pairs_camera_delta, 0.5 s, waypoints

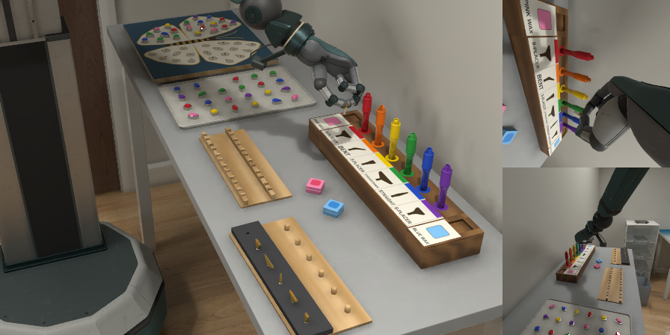R 174 -105 1238, 30 91 -29, 89 -15 44, 0, tips 18 37 106, 19 51 108, 6 45 63. Base. Camera 747, -1 -84 -55

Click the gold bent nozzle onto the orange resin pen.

position x=+0 y=+1 z=+0 rotation rx=+0.1 ry=-0.1 rz=+0.0 thumb thumb_x=+0 thumb_y=+5 thumb_z=-3 index index_x=+1 index_y=-6 index_z=-4 middle middle_x=+0 middle_y=+0 middle_z=+0 | base forward=-31 left=+0 turn_left=+0.0
